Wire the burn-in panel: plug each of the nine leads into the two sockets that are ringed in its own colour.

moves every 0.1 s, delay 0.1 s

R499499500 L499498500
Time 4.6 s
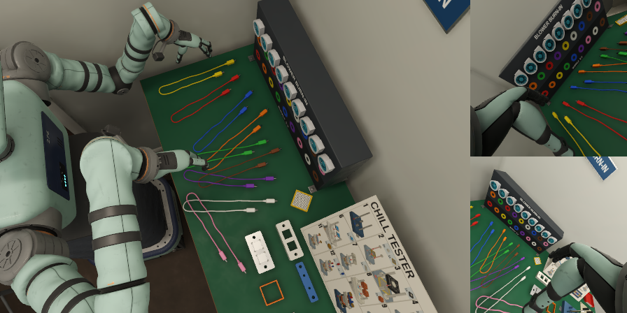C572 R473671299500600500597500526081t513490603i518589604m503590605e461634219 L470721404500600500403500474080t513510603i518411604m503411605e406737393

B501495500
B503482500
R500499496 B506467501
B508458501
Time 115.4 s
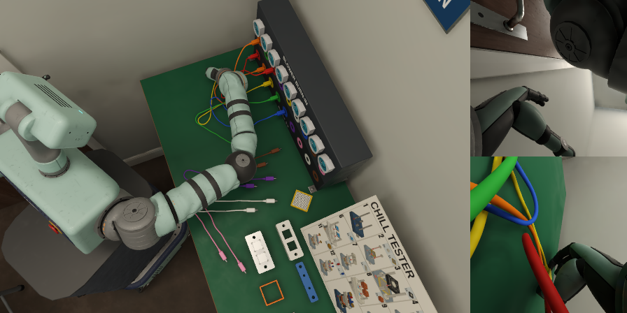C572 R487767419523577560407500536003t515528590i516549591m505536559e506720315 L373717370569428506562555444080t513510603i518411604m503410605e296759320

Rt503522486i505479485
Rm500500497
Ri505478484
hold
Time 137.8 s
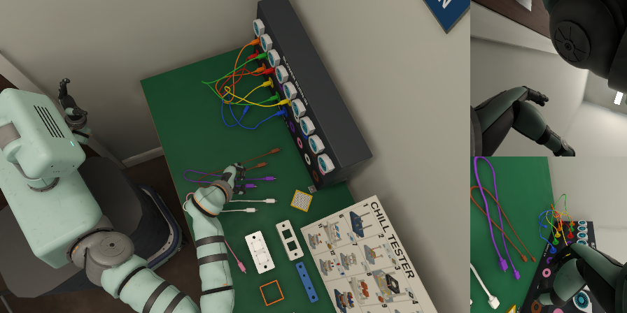C572 R510736309565576501499499600014t514521591i514558592m505537562e490695213 L385717366568428487545555430080t513510603i518411604m503410605e298760339

R499499500
R500503501
R502509502
R507518504
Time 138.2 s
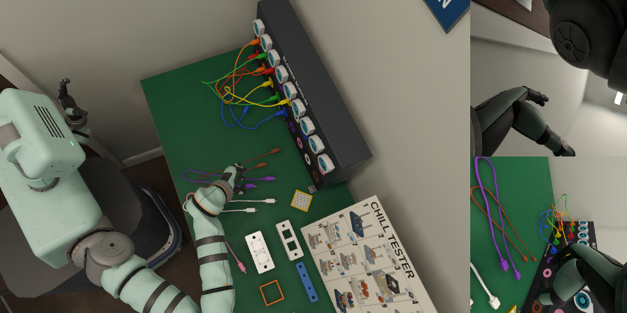C572 R510737310565576501499499600014t514521591i514558592m505537562e491697214 L385717366568428487545555430080t513510603i518411604m503410605e298760339

R512526507499500501500
R511532506
R506532504
R502524501
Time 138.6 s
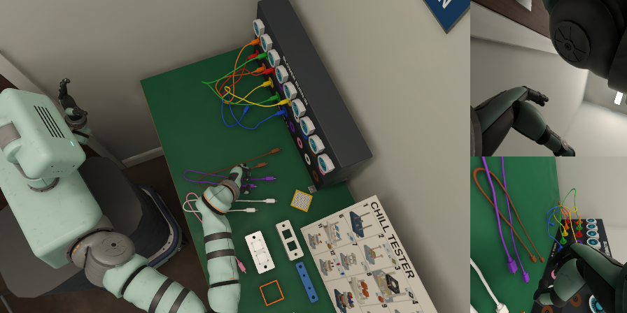C572 R515750312564577500499500600014t514521591i514558592m505537562e494706217 L385717366568428487545555430080t513510603i518411604m503410605e298760339

R499514500
R499506500
hold
hold
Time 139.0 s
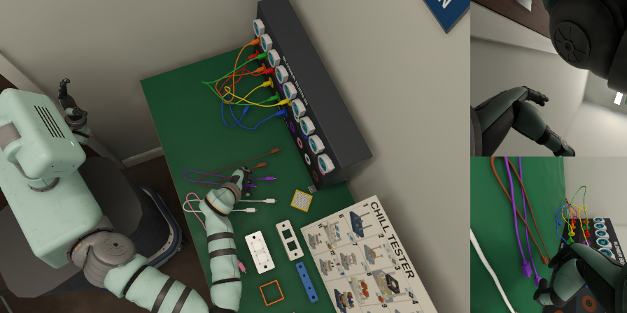C572 R516757312564577500499500600014t514521591i514558592m505537562e494709217 L385717366568428487545555430080t513510603i518411604m503410605e298760339

hold
R498501500t500501500i500499500
R498504500t500506498i501494498m500500499
R498508499t500502500i500498500m499500500
R498511499500499500500t500505498i501495498m500500499
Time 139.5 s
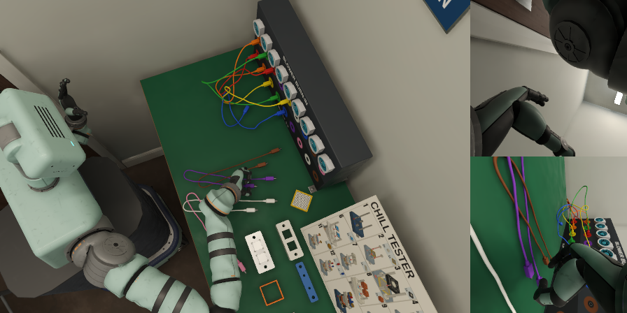C572 R515758312564577500499500600012t514522591i514557591m505537562e494710217 L385717366568428487545555430080t513510603i518411604m503410605e298760339

R498509500t501510496i502490496m500500498
R498505500t500499500i500499500m501500500
R499502500i499503502m500500501
R499500500
